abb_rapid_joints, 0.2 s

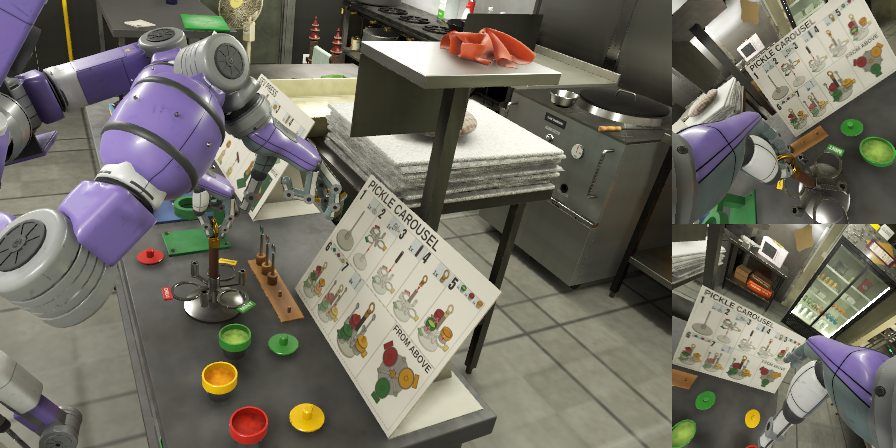R joints 123 46 -63 99 -107 99 -133, 541 -196 363, 0 0 -100, 100 0 0, 96, tips 15 -12 123, 23 106 124, 6 106 125, -10 40 66. L joints 132 28 -103 128 67 -93 115, 434 45 181, 0 0 -100, -96 -27 0, 3, tips 14 -40 124, 24 -56 125, 6 -61 125, -10 -41 59. Torso joints 453. Base. Camera 454 -907 748, 19 85 -49, 98 -16 11
T_ROB_R: MoveAbsJ [123.2,46.4,-63.1,99.2,-107.3,99.0,-133.1], vmax, fine, tool0;
T_ROB_R: g_MoveTo 96.0;
T_ROB_R: Set_thumb [15.0,-12.3,123.0];
T_ROB_R: Set_index [23.2,105.5,124.3];
T_ROB_R: Set_middle [6.1,106.3,125.3];
T_ROB_R: Set_ring [-10.0,40.3,66.1];
T_ROB_L: MoveAbsJ [131.9,28.2,-102.5,127.8,67.1,-92.8,115.5], vmax, fine, tool0;
T_ROB_L: g_MoveTo 3.5;
T_ROB_L: Set_thumb [14.3,-40.0,124.0];
T_ROB_L: Set_index [23.5,-56.2,125.1];
T_ROB_L: Set_middle [6.0,-60.8,124.9];
T_ROB_L: Set_ring [-9.9,-41.0,58.6];
Set_torso [452.6];
Set_base [0.0,0.0,0.0];

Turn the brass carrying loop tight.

T_ROB_R: MoveAbsJ [123.2,46.4,-63.1,99.2,-107.3,99.1,-133.0], vmax, fine, tool0;
T_ROB_R: Set_thumb [14.9,-12.0,123.1];
T_ROB_R: Set_index [22.6,105.6,124.2];
T_ROB_R: Set_middle [5.4,106.3,125.3];
T_ROB_R: Set_ring [-10.1,40.2,66.3];
T_ROB_L: MoveAbsJ [131.5,33.5,-102.3,130.3,63.6,-85.0,101.9], vmax, fine, tool0;
T_ROB_L: g_MoveTo 0.0;
T_ROB_L: Set_thumb [17.6,-63.2,113.2];
T_ROB_L: Set_index [21.4,-45.2,120.5];
T_ROB_L: Set_middle [5.4,-49.6,119.5];
T_ROB_L: Set_ring [-9.9,-41.5,57.5];
Set_base [0.0,0.1,0.0];
